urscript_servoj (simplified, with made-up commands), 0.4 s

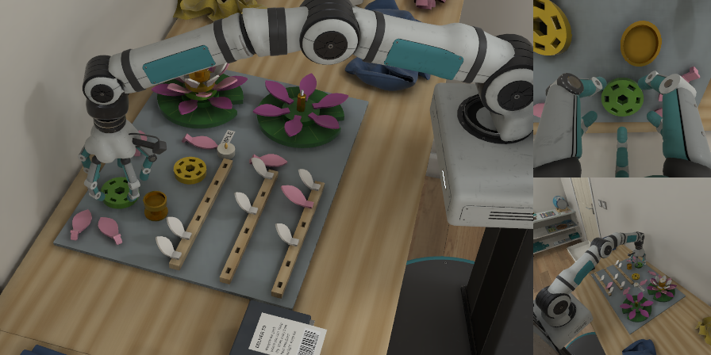R joints -5 66 44 0 69 -15, 790 61 53, 0 0 -100, 94 34 0, 84, tips 0 -50 147, 48 -16 147, 30 41 147, -29 40 147, -48 -16 147. Torso joints 622. Base. Camera 488 1230 1246, 0 -71 -71, -100 -3 3
servoj([-0.0821, 1.1596, 0.7764, 0.0019, 1.2067, -0.2671])
rq_move(119)
set_thumb([0.000, -0.050, 0.147])
set_index([0.048, -0.016, 0.147])
set_middle([0.030, 0.041, 0.147])
set_ring([-0.029, 0.040, 0.147])
set_little([-0.048, -0.016, 0.147])
set_torso([0.622])
set_base([0.000, 0.000, 0.0000])

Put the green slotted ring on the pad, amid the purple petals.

servoj([-0.0828, 1.1942, 0.7705, 0.0028, 1.1763, -0.2670])
rq_move(118)
set_ring([-0.029, 0.041, 0.147])
set_base([0.000, 0.000, 0.0003])
